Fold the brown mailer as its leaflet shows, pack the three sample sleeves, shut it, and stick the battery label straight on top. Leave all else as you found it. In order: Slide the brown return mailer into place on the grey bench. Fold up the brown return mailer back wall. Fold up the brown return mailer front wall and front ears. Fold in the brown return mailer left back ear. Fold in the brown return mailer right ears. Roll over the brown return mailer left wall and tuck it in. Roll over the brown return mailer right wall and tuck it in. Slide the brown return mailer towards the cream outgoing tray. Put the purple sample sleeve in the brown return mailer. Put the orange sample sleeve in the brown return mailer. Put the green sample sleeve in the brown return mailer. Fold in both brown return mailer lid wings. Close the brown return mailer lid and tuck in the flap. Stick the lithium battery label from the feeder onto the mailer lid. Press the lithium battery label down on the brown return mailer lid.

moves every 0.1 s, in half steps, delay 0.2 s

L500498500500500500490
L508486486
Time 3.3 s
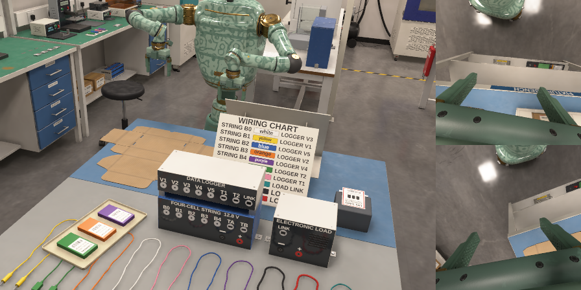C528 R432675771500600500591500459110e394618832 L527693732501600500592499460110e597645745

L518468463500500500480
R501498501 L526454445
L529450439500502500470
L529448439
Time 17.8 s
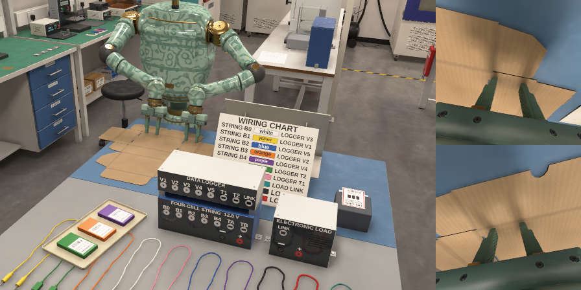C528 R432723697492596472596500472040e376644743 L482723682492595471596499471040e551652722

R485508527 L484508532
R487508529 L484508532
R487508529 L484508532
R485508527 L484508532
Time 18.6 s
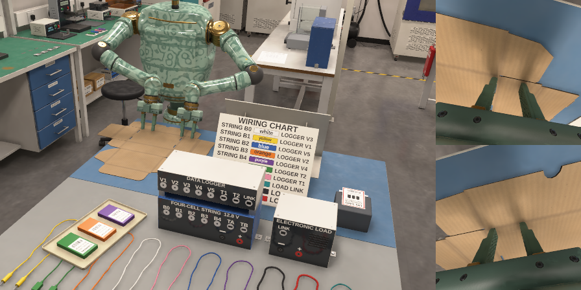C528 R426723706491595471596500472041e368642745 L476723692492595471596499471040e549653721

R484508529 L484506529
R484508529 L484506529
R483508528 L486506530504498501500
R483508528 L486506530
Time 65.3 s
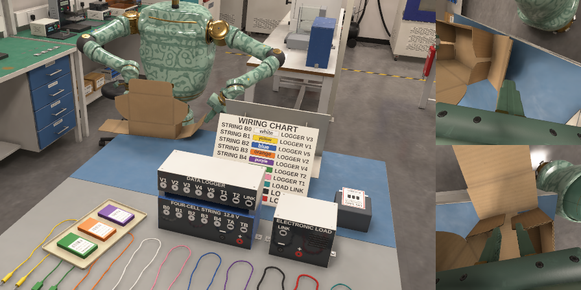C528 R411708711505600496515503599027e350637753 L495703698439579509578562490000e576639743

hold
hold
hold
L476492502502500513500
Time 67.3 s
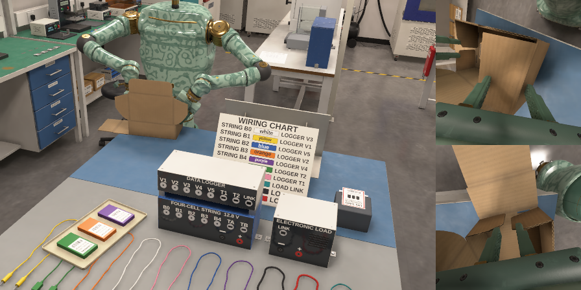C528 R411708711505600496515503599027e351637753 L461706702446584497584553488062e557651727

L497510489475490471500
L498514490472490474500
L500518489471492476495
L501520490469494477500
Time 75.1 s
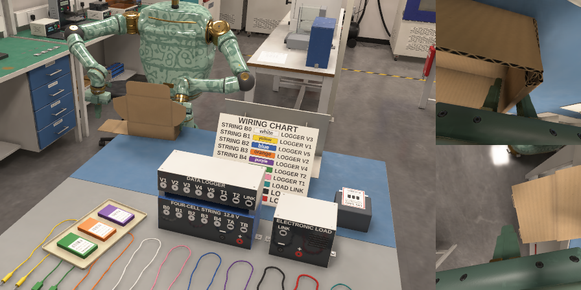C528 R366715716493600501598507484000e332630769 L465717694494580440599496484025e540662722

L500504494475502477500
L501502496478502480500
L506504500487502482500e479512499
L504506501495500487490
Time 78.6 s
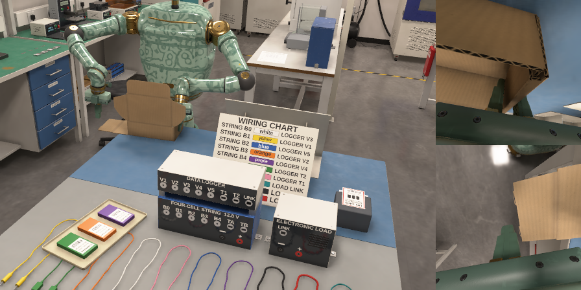C528 R366715716493600501598507484000e332631769 L464716692491581443598499482016e540661721

L500500500500500500484
hold
hold
hold
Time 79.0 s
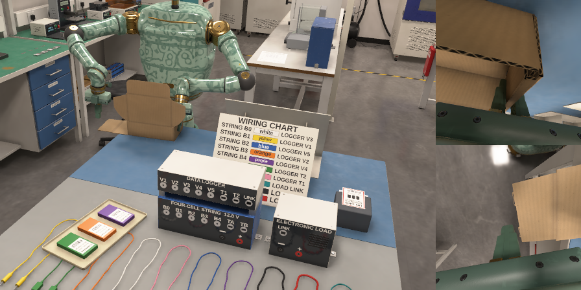C528 R366715716493600501598507484000e332631769 L464716692490581443598499482009e541661721

hold
hold
L500500500500500500521
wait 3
L503500500494500495500
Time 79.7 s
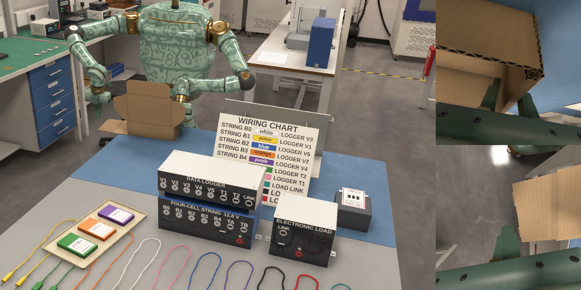C528 R366715716493600501598507484000e332631769 L464716692490581443598499482030e541661721

L504500496482502484500
L504502493475504474500
L504502493474506473500e466518498
L504506496479504478500e473514500
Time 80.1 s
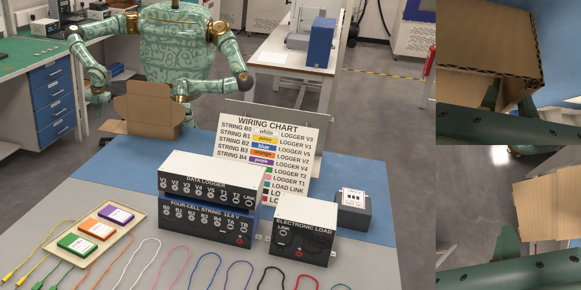C528 R366715716493600501598507484000e332631769 L465717691498576435597486481030e537664721

L503512497488502489500
L501520501
L501524501
L501522501
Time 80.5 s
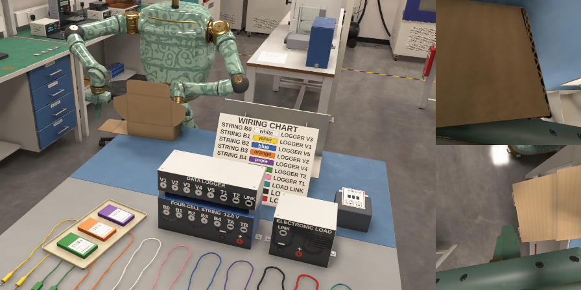C528 R366715717493600501598507484000e332630769 L465717690503569428595475481030e533665721

L501522501
hold
hold
L503518500494498500484
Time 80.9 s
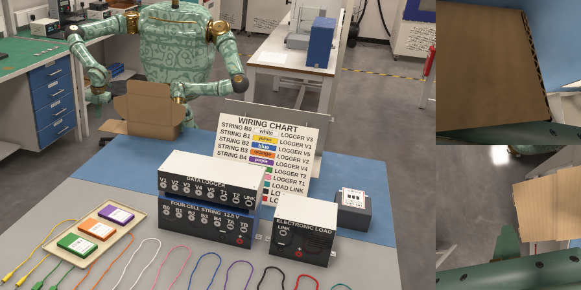C528 R366715717493600501598507484000e332631769 L465718690503571430595476480030e534665721

hold
hold
hold
hold
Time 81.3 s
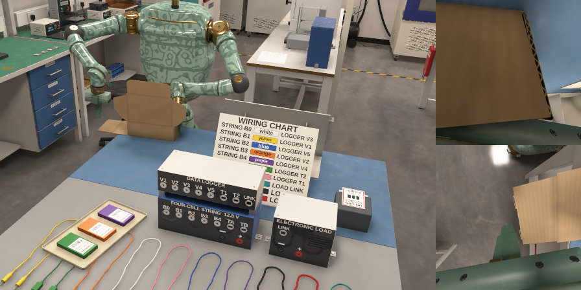C528 R366715717493600501598507484000e332631769 L465718690503571430595477480019e534665721

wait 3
L504518498491498497511
L504516498493498499500
L501510499503496508500
L499502499514496521500
L498492496519496529500
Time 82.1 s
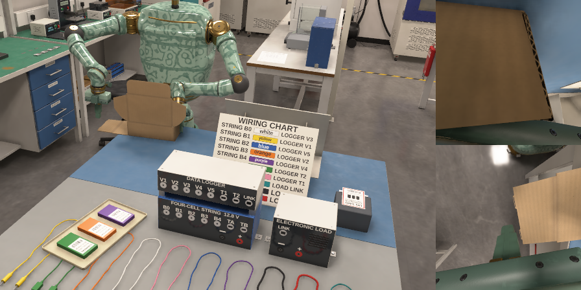C528 R366715717493600501598507484000e332631769 L465718690503572431595477481030e534665721

L497484497521496528500
L497486500513498518500
hold
hold
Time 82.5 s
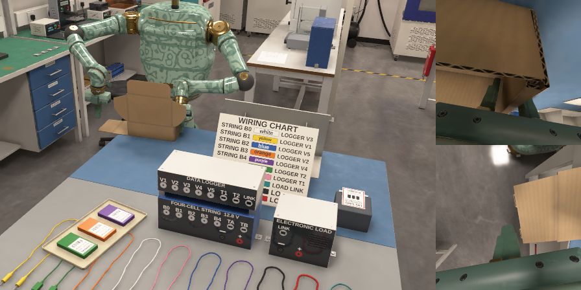C528 R366715716493600501598507484000e332630769 L465716690491581442598498482030e541660721

L500500500500500500485
hold
hold
hold
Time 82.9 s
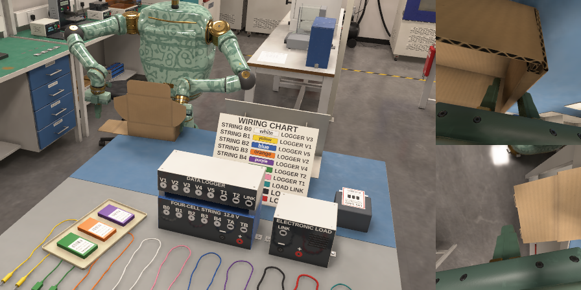C528 R366715716493600501598507484000e332630769 L465716690490581443598499482015e541660721

L501498501500500500485
hold
hold
hold
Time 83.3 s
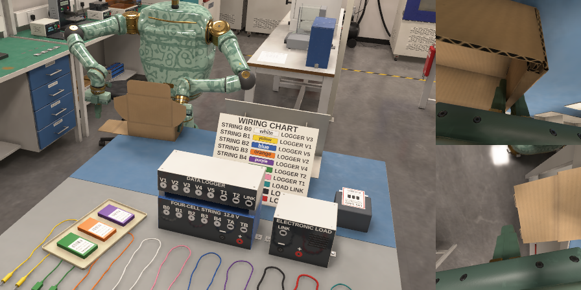C528 R366715716493600501598507484000e332631769 L465716690490581443598499482009e541660721

L499500501
Le498494496
hold
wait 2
R517498497492502488500
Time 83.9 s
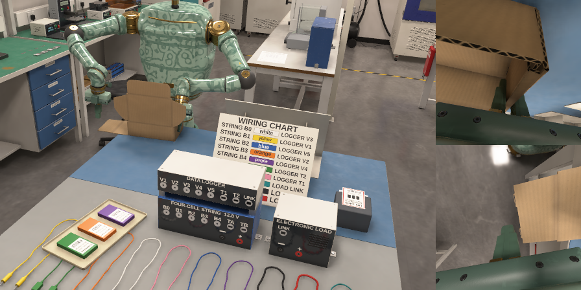C528 R366715716493600501598507484000e332630769 L464716690490581443598499482009e541659720

R532494492486502474500
R536492490485504469500
R536492490482504470500
R536492490482504470500
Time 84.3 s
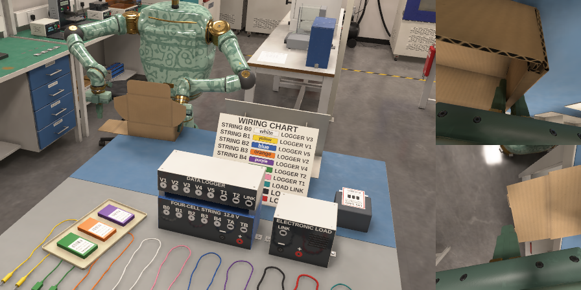C528 R370715715505600495598495483000e329632773 L464716690490581443598499482009e541659720

R538492489483504468500
R538492489483504468500
R538492489482504467500
R538494489482506467500
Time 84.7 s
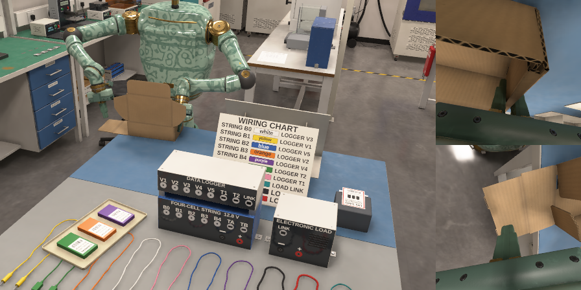C528 R378713713526595482594471482000e326637780 L464716690490581443598499482009e541659720

R539496487483506468500e495520520
R539500482482506470500
R539504479482508470500
R540506477483508468500
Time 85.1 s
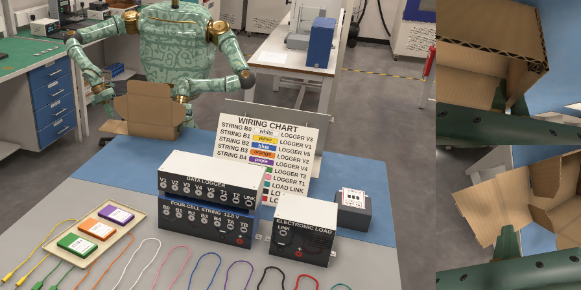C528 R386712710546584469584448484000e325641784 L464716690490581443598499482009e541659720

R542506476483508468500
R540506474485510469500
R540508477485510472500
R548508490489506482500
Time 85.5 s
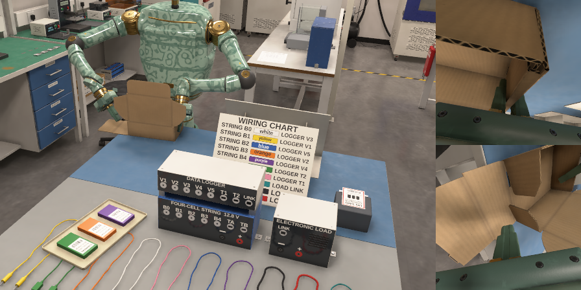C528 R395714704560567457569429487000e328651785 L464716690490581443598499482009e541659720

R558506502
R564506502e516496465
R564508496e522498458
R557508485e528506458
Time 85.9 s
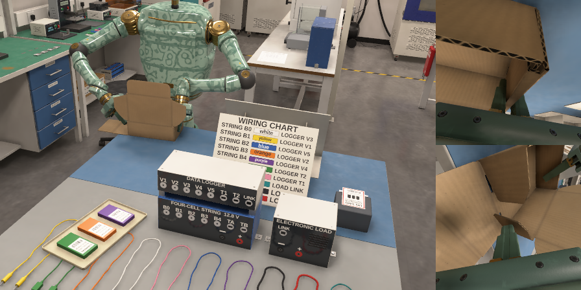C528 R405716702565558451561422489000e332655782 L464716690490581443598499482009e541659720

R550506473e534512458
R541506459
R534506452
R519504468
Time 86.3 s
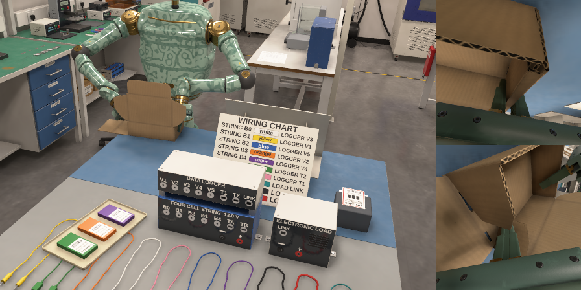C528 R417718698565558451561422489000e338657773 L465716690490581443598499482009e541659720

R501500493
R477494528
R457490555500500500500
R437484559503496506500
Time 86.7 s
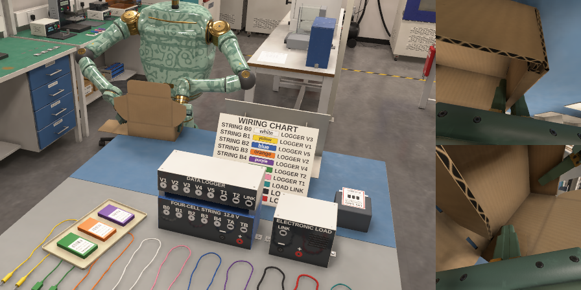C528 R420718693565558451561422489000e340657772 L465716690490581443598499482009e541659720

R423482548509494514500
R421482536512492522500
R426484530515490528500
R437490524518490530500
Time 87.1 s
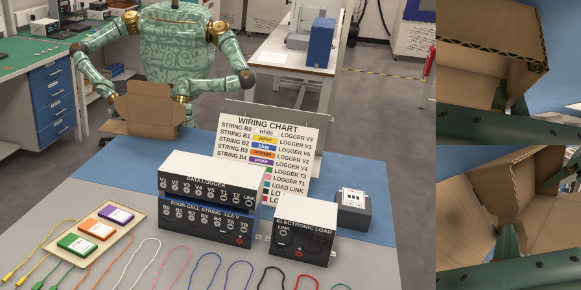C528 R403715705561566456568428487000e329649781 L464716690490581443598499482009e541659720

R446496520520492532500e491452486
R450500516520492535500
R450500513520492535500
R451500515520492535500
